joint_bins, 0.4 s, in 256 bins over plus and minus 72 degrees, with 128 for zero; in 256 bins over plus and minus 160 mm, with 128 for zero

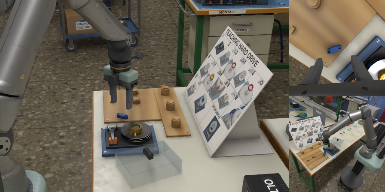R joints 45 28 5 105 -4 46 8, 420 -325 66, 0 0 -100, -71 -70 0, 57. Torso joints 511. Camera -778 -271 712, 88 -10 -46, -11 -99 0

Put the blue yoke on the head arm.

130 132 133 124 124 128 108 132 128
